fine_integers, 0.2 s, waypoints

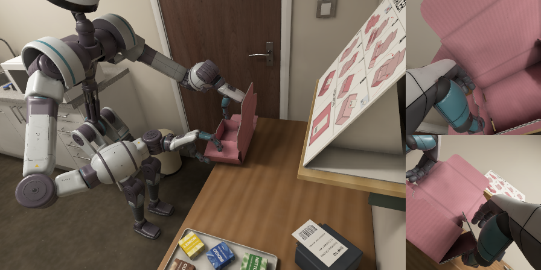R 679 -131 914, 77 4 -64, 63 19 76, 70, tips 21 13 153, 30 103 154, 6 104 154. L 701 134 928, 1 0 -100, -99 -15 -1, 70, tips 20 -11 153, 29 -101 154, 6 -102 155. Base. Camera 1068 -832 1576, -42 70 -58, 90 40 -16
67906,-13059,91385,15005,18573,7424,7024,2139,1295,15310,2964,10303,15444,610,10413,15419,70139,13403,92754,-23779,20449,-91,7050,2019,-1095,15262,2918,-10142,15424,572,-10226,15451,0,0,0

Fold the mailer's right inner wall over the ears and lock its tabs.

67870,-11193,92078,13367,19556,6684,7299,2176,1168,15301,2961,10411,15442,611,10474,15407,70273,13471,91563,-23761,20427,-42,6867,2148,-1418,15307,2993,-10236,15459,579,-10219,15455,-9,-2,0
